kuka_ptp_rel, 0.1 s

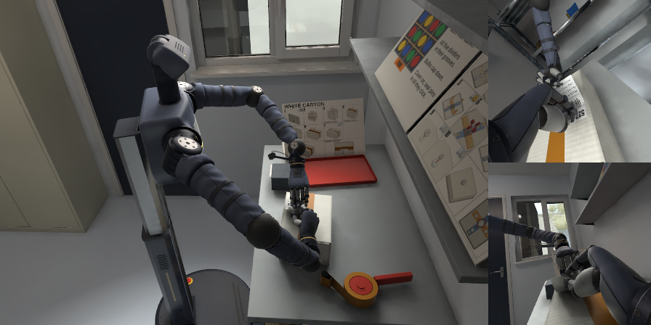R joints 63 51 -122 74 35 77 70, 429 -179 172, -25 93 -28, 63 37 68, 0, tips 14 40 122, 16 58 125, 7 45 63, -10 42 56, -22 42 51. L joints 77 16 -109 81 135 -32 -73, 453 -103 138, -6 -24 -97, 22 94 -25, 0, tips 15 -45 122, 23 -51 125, 4 -49 124, -12 -51 122, -27 -86 109. Torso joints 868. Base. Camera 155 -1136 1095, 9 82 -57, 98 -16 -8

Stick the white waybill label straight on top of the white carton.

R: GRIP(11.2)
R: SET_thumb({thumb_x -0.1, thumb_y -2.8, thumb_z 0.0})
R: SET_middle({middle_x 0.0, middle_y 0.0, middle_z -1.7})
R: SET_ring({ring_x 0.1, ring_y -1.5, ring_z 3.7})
R: SET_little({little_x 1.2, little_y -1.5, little_z 3.4})
L: PTP_REL {A1 -0.04, A2 0.02, A3 0.05, A4 -0.06, A5 0.03, A6 -0.07, A7 -0.07}
